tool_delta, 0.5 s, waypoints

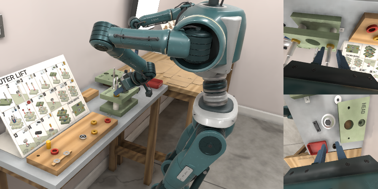R -14 548 1627, 0 100 1, -93 0 38, 30. L -60 585 1264, -57 70 43, -60 0 -80, 39. Base. Camera 687, 3 43 90, 100 -7 0

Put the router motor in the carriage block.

R561505514500501467500 L480579444499500499500
